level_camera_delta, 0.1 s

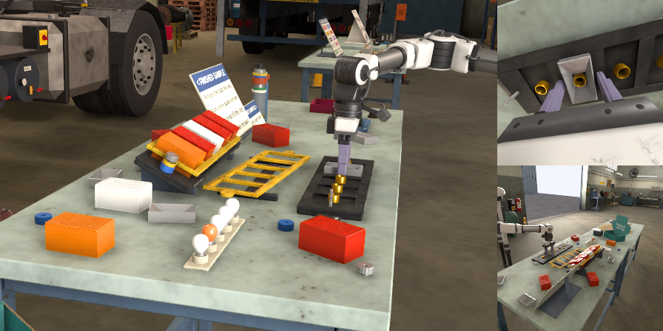R 240 395 1542, 0 100 0, -23 -1 -97, 61. Base. Camera 427, 1 25 97, 100 -4 0

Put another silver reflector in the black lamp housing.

R501491500
